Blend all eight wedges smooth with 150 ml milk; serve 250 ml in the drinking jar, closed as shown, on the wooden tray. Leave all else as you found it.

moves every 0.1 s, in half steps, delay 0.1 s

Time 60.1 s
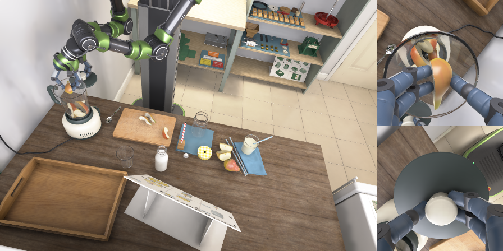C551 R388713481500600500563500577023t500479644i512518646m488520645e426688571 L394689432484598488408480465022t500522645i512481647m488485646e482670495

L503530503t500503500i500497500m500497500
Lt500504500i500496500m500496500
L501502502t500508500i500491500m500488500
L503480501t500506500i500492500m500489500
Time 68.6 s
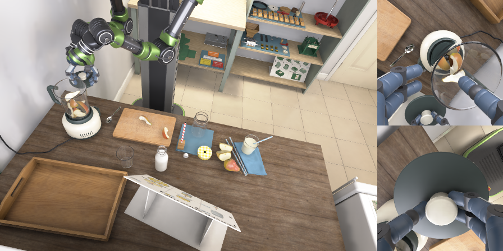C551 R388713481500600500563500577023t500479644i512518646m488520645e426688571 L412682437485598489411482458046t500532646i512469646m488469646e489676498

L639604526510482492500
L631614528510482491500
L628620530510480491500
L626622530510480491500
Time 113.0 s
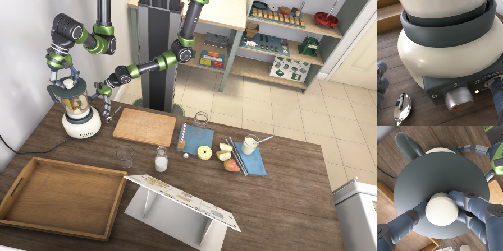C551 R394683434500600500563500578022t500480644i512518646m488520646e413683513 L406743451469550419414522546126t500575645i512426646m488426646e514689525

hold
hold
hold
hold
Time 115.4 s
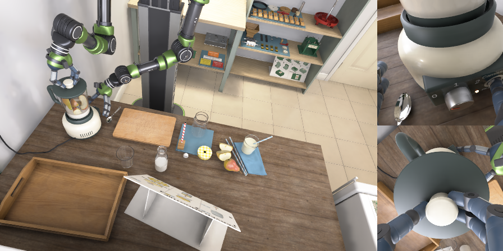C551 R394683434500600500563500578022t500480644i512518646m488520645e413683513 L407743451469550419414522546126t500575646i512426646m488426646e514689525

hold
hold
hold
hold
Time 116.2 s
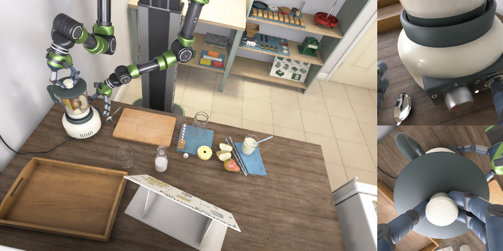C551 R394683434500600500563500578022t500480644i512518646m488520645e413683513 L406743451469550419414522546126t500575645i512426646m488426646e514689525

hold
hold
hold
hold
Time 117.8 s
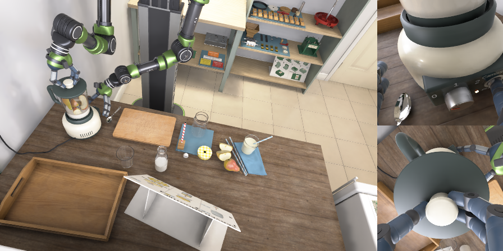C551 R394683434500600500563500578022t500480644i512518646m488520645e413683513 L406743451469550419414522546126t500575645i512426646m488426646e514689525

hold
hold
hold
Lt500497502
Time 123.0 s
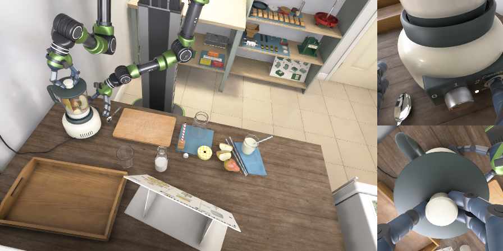C551 R394683434500600500563500578023t500479644i512518646m488520645e414683513 L406743451469550419414522546126t500575646i512426646m488426646e514689525

hold
hold
hold
Lt500496501
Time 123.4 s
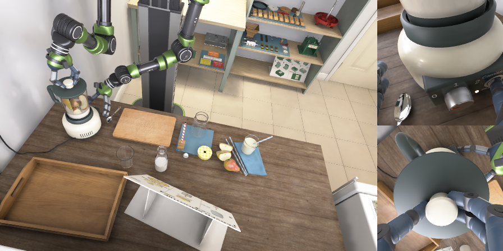C551 R394683434500600500563500578023t500479644i512518646m488520645e414683513 L406743451469550419414522546126t500575646i512426646m488426646e514689525

hold
hold
hold
hold
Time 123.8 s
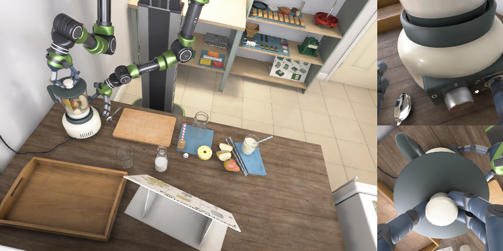C551 R394683434500600500563500578023t500479644i512518646m488520645e414683513 L406743451469550419414522546126t500575645i512426646m488426646e514689525

hold
hold
hold
Lt500496502
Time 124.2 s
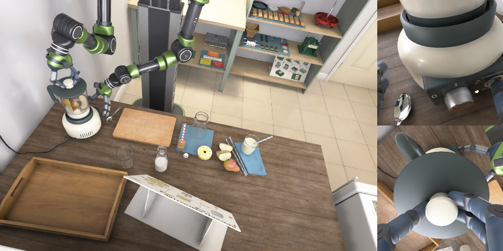C551 R394683434500600500563500578023t500479644i512518646m488520645e414683513 L406743451469550419414522546126t500575645i512426646m488426646e514689525

hold
hold
hold
hold
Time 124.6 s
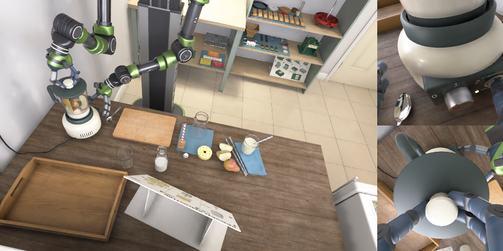C551 R394683434500600500563500578023t500479644i512518646m488520645e414683513 L406743451469550419414522546126t500575645i512426646m488426646e514689525

hold
hold
hold
hold
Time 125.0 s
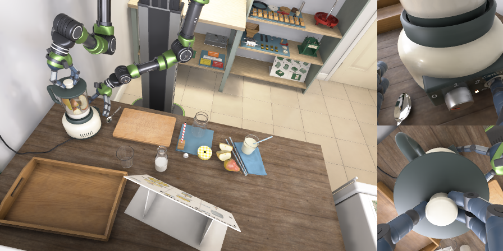C551 R394683434500600500563500578023t500479644i512518646m488520645e414683513 L406743451469550419414522546126t500575645i512426646m488426646e514689525

hold
hold
hold
hold
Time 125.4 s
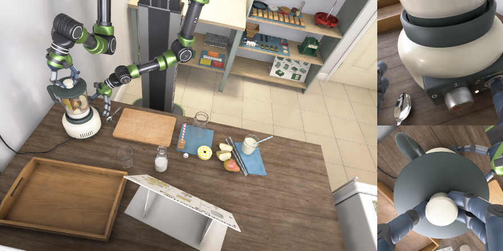C551 R394683434500600500563500578023t500479644i512518646m488520645e414683513 L406743451469550419414522546126t500575645i512426646m488426646e514689525

hold
hold
hold
hold
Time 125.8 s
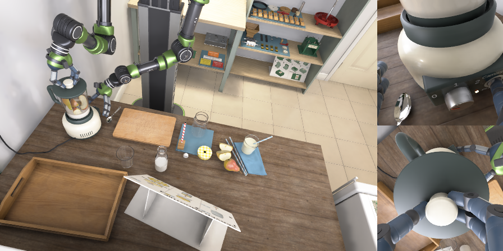C551 R394683434500600500563500578023t500479644i512518646m488520645e414683513 L406743451469550419414522546126t500575645i512426646m488426646e514689525

hold
hold
hold
hold
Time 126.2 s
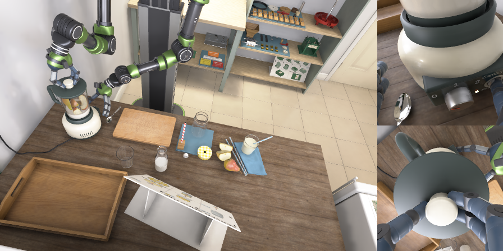C551 R394683434500600500563500578023t500479644i512518646m488520645e414683513 L406743451469550419414522546126t500575645i512426646m488426646e514689525

hold
hold
hold
hold
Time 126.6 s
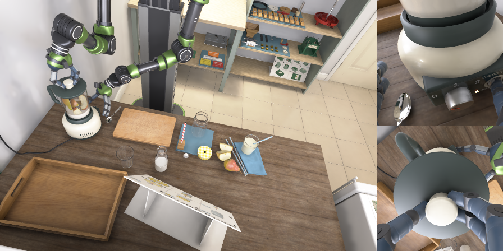C551 R394683434500600500563500578023t500479644i512518646m488520645e414683513 L406743451469550419414522546126t500575645i512426646m488426646e514689525

hold
hold
hold
hold
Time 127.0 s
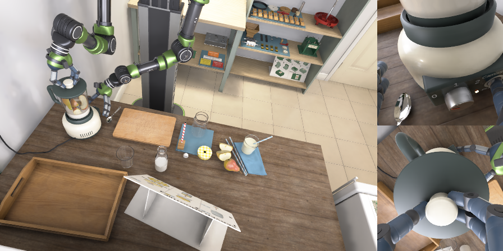C551 R394683434500600500563500578023t500479644i512518646m488520645e414683513 L406743451469550419414522546126t500575645i512426646m488426646e514689525

hold
hold
hold
hold
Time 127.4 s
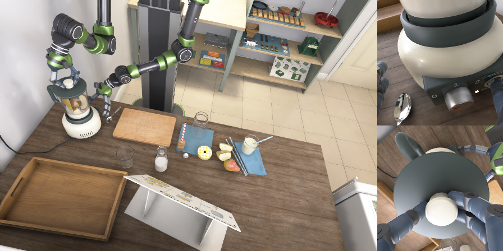C551 R394683434500600500563500578023t500479644i512518646m488520645e414683513 L406743451469550419414522546126t500575645i512426646m488426646e514689525

hold
hold
hold
hold
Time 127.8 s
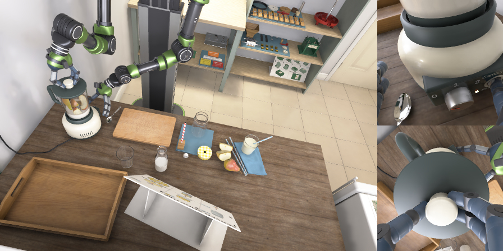C551 R394683434500600500563500578023t500479644i512518646m488520645e414683513 L406743451469550419414522546126t500575645i512426646m488426646e514689525

hold
hold
hold
hold
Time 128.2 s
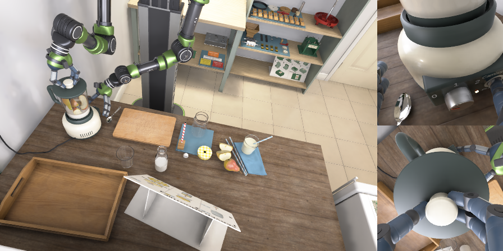C551 R394683434500600500563500578023t500479644i512518646m488520645e414683513 L406743451469550419414522546126t500575645i512426646m488426646e514689525

hold
hold
hold
hold
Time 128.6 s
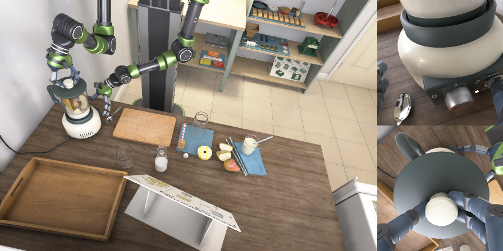C551 R394683434500600500563500578023t500479644i512518646m488520645e414683513 L406743451469550419414522546126t500575645i512426646m488426646e514689525

hold
hold
hold
hold
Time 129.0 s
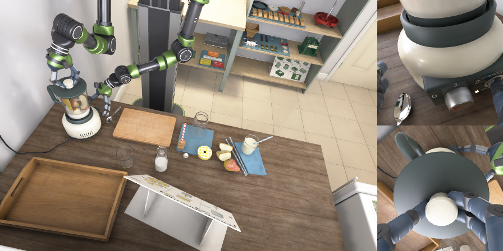C551 R394683434500600500563500578023t500479644i512518646m488520645e414683513 L406743451469550419414522546126t500575645i512426646m488426646e514689525

hold
hold
hold
hold
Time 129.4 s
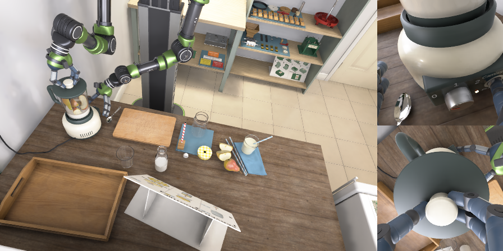C551 R394683434500600500563500578023t500479644i512518646m488520645e414683513 L406743451469550419414522546126t500575645i512426646m488426646e514689525

hold
hold
hold
hold
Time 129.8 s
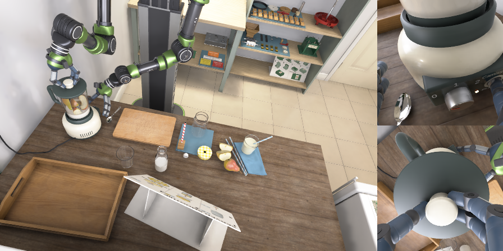C551 R394683434500600500563500578023t500479644i512518646m488520645e414683513 L406743451469550419414522546126t500575645i512426646m488426646e514689525

Lt500496502
hold
hold
Ri500474487m500472487
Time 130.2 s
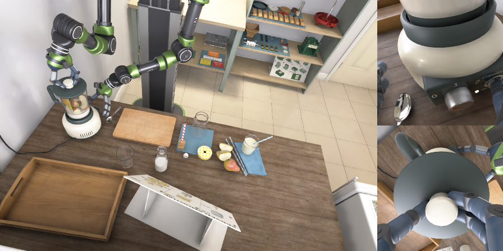C551 R394683434500600500563500578023t500479644i512518646m488520645e414683513 L406743451469550419414522546126t500575646i512426646m488426646e514689525

hold
hold
hold
hold
